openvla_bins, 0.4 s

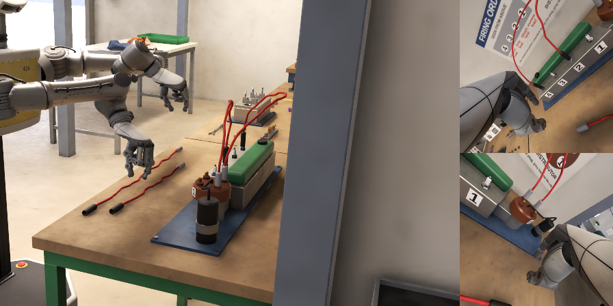R -262 58 1541, -8 99 7, 87 10 -49, 17, tips 15 27 134, 16 74 135, 6 47 80, -11 43 71. L -181 -157 1876, 13 79 60, -98 0 20, 18, tips 15 -26 134, 16 -75 136, 7 -46 80, -11 -43 71. Base. Camera 673, 6 -95 -31

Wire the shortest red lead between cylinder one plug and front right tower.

97 153 145 87 98 154 35 128 128 129 127 127 128 128 128 128 128 128 129 125 182 157 170 148 139 37 128 126 128 128 130 128 128 128 128 128 128 128 128 128 128
